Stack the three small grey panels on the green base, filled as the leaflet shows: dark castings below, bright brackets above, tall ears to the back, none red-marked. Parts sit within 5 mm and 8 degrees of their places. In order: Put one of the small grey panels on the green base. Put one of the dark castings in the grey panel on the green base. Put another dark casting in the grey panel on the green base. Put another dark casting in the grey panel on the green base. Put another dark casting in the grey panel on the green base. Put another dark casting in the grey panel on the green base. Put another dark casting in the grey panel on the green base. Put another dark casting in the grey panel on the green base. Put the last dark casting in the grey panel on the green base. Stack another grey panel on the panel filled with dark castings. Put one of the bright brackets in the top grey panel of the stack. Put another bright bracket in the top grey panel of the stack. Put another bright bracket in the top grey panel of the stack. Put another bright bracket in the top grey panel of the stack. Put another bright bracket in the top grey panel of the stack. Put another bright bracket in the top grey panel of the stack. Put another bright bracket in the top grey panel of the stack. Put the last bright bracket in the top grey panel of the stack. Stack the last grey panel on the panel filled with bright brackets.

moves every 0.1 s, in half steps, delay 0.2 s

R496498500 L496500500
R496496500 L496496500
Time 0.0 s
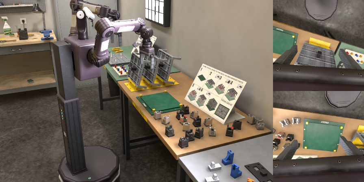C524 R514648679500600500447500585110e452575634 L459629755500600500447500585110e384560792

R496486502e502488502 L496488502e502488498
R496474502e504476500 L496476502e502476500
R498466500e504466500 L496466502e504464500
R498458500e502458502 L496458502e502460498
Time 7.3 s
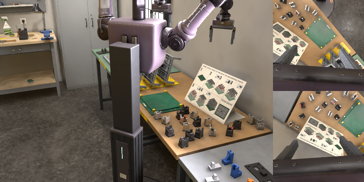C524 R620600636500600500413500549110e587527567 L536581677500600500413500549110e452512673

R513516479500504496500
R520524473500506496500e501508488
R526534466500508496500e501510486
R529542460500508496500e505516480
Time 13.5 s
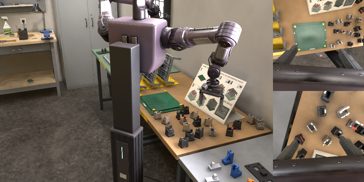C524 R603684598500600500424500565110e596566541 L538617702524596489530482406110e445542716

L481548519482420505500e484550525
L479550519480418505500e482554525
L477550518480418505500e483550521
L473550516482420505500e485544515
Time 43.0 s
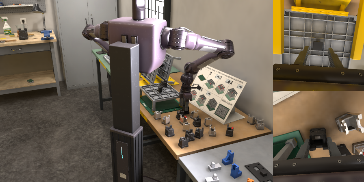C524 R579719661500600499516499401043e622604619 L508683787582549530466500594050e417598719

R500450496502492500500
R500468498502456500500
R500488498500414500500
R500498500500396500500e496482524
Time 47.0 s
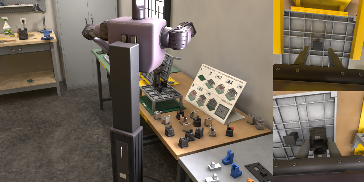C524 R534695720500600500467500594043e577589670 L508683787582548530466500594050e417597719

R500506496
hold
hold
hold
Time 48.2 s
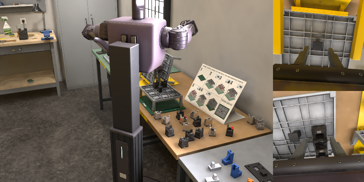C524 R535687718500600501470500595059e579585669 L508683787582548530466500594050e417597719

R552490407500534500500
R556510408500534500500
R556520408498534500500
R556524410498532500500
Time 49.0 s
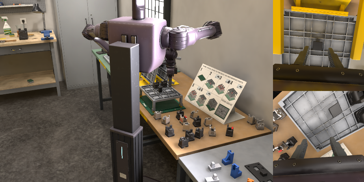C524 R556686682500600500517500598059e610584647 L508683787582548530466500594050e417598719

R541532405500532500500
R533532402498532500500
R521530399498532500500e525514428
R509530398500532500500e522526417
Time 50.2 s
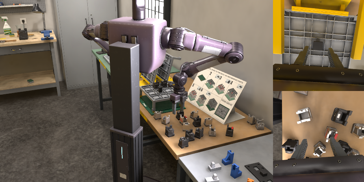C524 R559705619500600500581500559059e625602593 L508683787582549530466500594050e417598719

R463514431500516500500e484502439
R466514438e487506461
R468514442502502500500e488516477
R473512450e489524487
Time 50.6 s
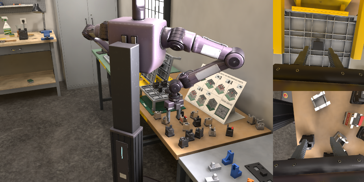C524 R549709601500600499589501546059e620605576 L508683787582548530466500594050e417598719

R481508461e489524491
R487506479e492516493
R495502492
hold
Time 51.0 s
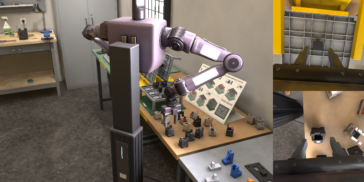C524 R545711593500600499589500546059e618610574 L508683787582549530466500594050e417598719

hold
R500520500500502500500
R500540500500504500500e494518500
R502550500500504500500e490524501
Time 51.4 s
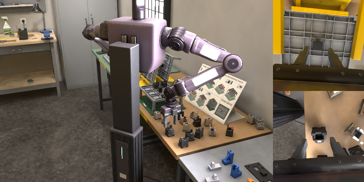C524 R545713593500600500589500545059e617611574 L508683787582549530466500594050e417598719

R500550498500504500500
R500542500500504500500
R500530498
R500514498
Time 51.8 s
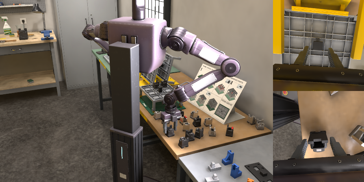C524 R545723593500600500590500543059e616615575 L508683787582549530466500594050e417598719

hold
hold
R500500498502500500473
hold
hold
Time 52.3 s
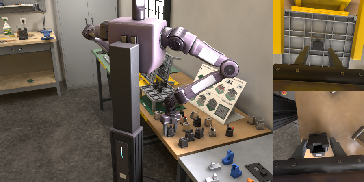C524 R545725593500600500591500542059e615618576 L508683787582549530466500594050e417598719

hold
hold
hold
hold
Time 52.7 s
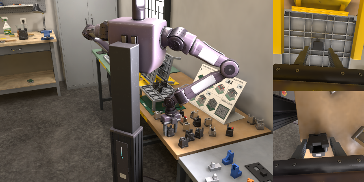C524 R545726594500600500591500542053e615618576 L508683787582549530466500594050e417598719

hold
R500488498500502500500
R500466498500504500500
R507448513500512500500
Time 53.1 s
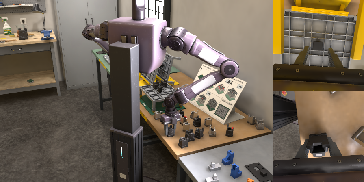C524 R545725594500600500591500542045e615617576 L508683787582549530466500594050e417598719

R523442538500524500500
R536448559500530500500
R542460567500530500500
R545470569500530500500
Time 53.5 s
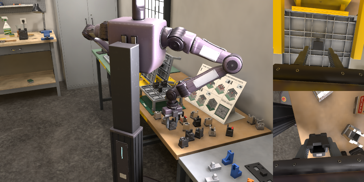C524 R549715599500600500595500530045e617610572 L508683787582548530466500594050e417598719

R551472576500532500500
R552472584498534500500
R544470591498536500500
R531470598498536498500
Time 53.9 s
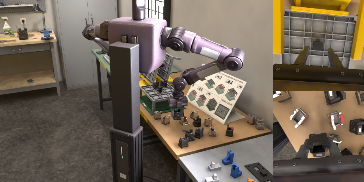C524 R560707619499600500600501503045e620607577 L508683787582549530466500594050e417598719

R509472603500536498500e501546600
R487474605500536498500e498540620
R467474604500536500500e491526640
R451476599500538500500e484506649
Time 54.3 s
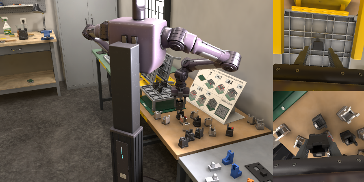C524 R564702638500600500598500480045e621613589 L508683787582549530466500594050e417598719

R442480590500538498500e474490651
R434480586500536498500e462476646
R430480583500536500500e453466635
R432482584502536500500e446456621
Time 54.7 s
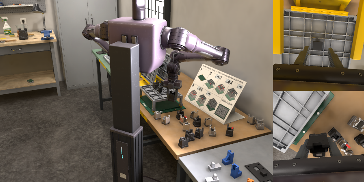C524 R553698659500600500588500453045e617615621 L508683787582549530466500594050e417598719

R434484584502536500500e436448610
R436484584500536500500e431444598
R438484586500536500500e426444585
R442486590502536500500e419444575
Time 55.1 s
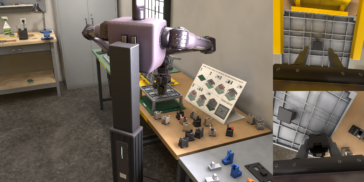C524 R537694681501600500570499429045e601603654 L508683787582549530466500594050e417598719

R444490592502536500500e420460559
R446492591502536500500e419488545
R450502585502534500500e419506535
R457512573502528500500
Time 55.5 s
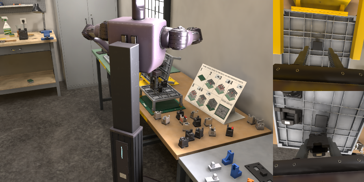C524 R524693702501600500548499412045e582596667 L508683787582549530466500594050e417598719

R473520548502518500500
R489522521502510502500
R498514504
R502502498500500500500
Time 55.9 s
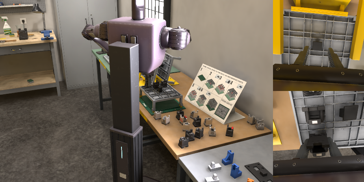C524 R517697713501600500534500406045e571598671 L508683787582548530466500594050e417598719

hold
hold
hold
hold
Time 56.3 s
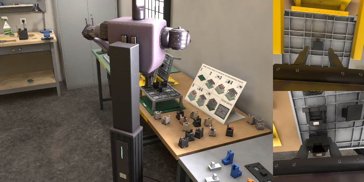C524 R518698714501600500533500406045e570600671 L508683787582549530466500594050e417598719

R500498494
hold
R502496494
hold
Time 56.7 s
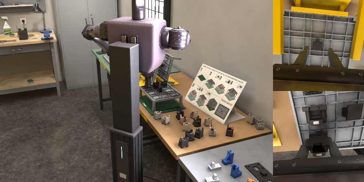C524 R517698714501600500534500406045e570600671 L508683787582548530466500594050e417598719

hold
hold
R500508498
R500520498
R502520496
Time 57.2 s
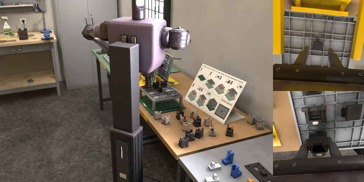C524 R517698714501600500534500406045e570600671 L508683787582548530466500594050e417598719

R502516496502500500515
hold
hold
hold
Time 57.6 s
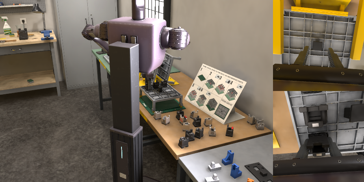C524 R517703714501600500534500406045e569602670 L508683787582549530466500594050e417598719

hold
hold
R502496498
R502478498
R500454496500502500500
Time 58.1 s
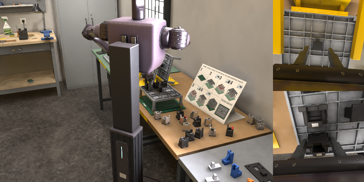C524 R517703714500600500534500406060e569602670 L508683787582548530466500594050e417598719

R500426496500504500500
R505410492500508500500e516444505
R518418465500516500500e532428500
R533438434500524500500e551424487 Le508502505
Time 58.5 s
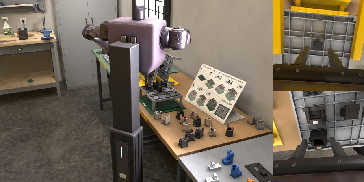C524 R517691714500600501531501405060e573594671 L508683787582548530466500594050e417598719

R544470413500528500500e564448476
R551496403498528500500e566486468
R553514401498528500500e569508465
R553522405498526500500e563516462
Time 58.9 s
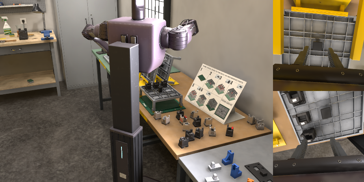C524 R525680699501600501514501401060e587583666 L508683787582548530466500594050e417597719

R554528407498526500500e563520456
R554534409500526500500e559524452
R554536409500526500500e556524448
R554536409500528500500e558526440
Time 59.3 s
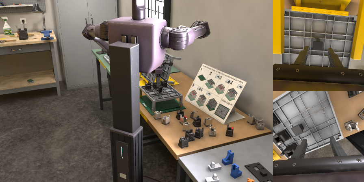C524 R535685682501600500496500400060e598586659 L508683787582548530466500594050e417597719

R554538411500528500500e561536428
R556540412498526500500
R554538409498526500500
R550536409500526500500
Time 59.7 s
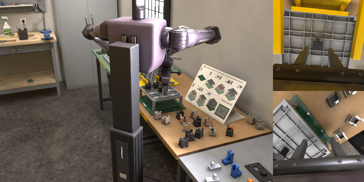C524 R548694660500600500473500404060e614594640 L508683787582548530466500594050e417597719

R544534407500526500500e543522393
R541532405500526500500e539532362
R537528400500526500500e529530336
R533526396500526500500e510514326
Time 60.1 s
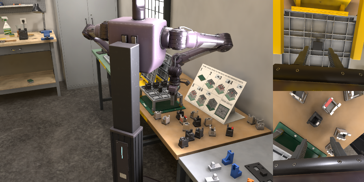C524 R558701643500600500456500410060e622598624 L508683787582548530466500594050e417597719

R527522394502528500500e491486331
R519516393502528500500e477464344
R507510392500526500500e469452362
R501504392500526500500
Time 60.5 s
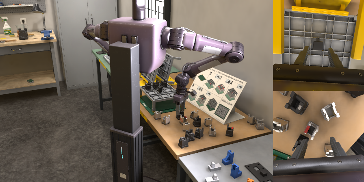C524 R565707621500600500438500421060e624600587 L508683787582548530466500594050e417597719

R495500391502526500500
R489496393502526500500
R485496393502526500500e488462477 Le504504502
R485498395502526498500e498482498
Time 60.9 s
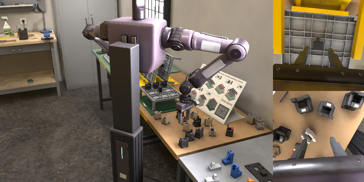C524 R566709597500600499424499435060e617588562 L508683787582548530466500594050e417597719

R485502395500528498500e504500506 Le504502502
R486508409500524500500e508516507
R488514435502518500500
R493516461502512500500
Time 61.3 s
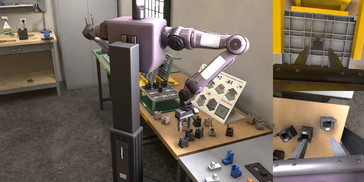C524 R563708574500600500412500452060e616584560 L508683787582548530466500594050e418597719

R495512482
hold
hold
hold
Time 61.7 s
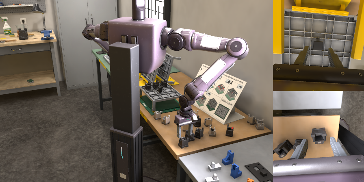C524 R561711565500600501408500460060e616588560 L508683787582549530466500594050e417598719

hold
hold
R498500500
hold
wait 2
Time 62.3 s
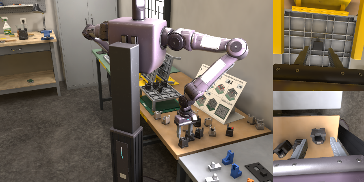C524 R561711565500600500408500460060e616588560 L508683787582549530466500594050e417598719

R498520498
R498540498
R498550500
R498550498
R498542500
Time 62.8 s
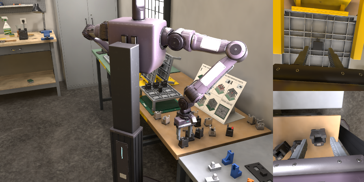C524 R561716565500600501408500460060e616593561 L508683787582549530466500594050e417598719

R498530500
R498514498
R498504498
R498500498
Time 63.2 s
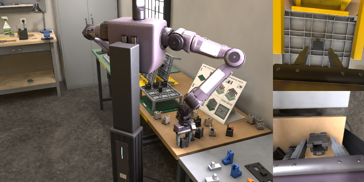C524 R561725565500600500408500460060e615601563 L508683787582549530466500594050e417598719

R498500498500500500472
hold
hold
hold
hold
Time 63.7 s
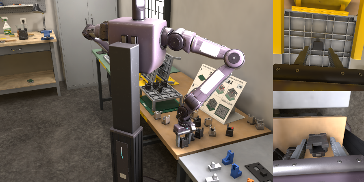C524 R560726565500600500408500460056e615602563 L508683787582549530466500594050e417598719

hold
R500496498
R500478498500498500500
R498456500500496500500
R498430502500488500500
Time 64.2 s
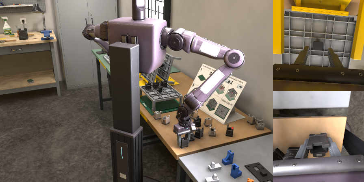C524 R560726565500600500408500460045e615601563 L508683787582549530466500594050e417598719

R505414510500478498500
R523426538500474498500
R542450565500472500500
R551476582500472502500
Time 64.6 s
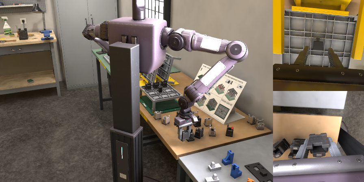C524 R561712566500600500413500451045e616589560 L508683787582549530466500594050e417598719

R554494588500472500500
R552500590500472500500
R546500591500472500500
R532496596500472500500
